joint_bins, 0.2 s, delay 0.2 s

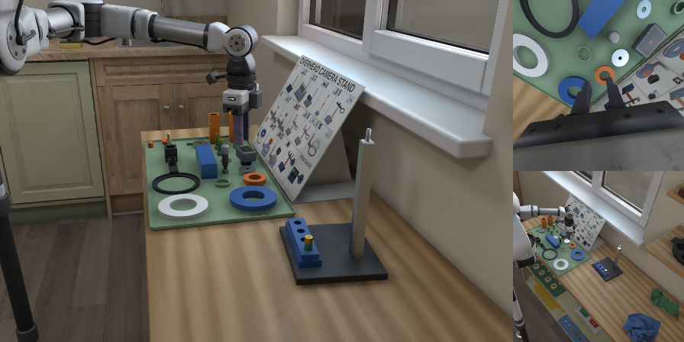R joints -87 91 96 103 91 83 7, 651 291 123, 1 0 -100, 39 92 0, 28. Torso joints 685. Base. Camera 630 -788 492, 5 92 -39, 100 -5 1

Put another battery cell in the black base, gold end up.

122 126 130 109 127 127 126 65 128 128 128 128
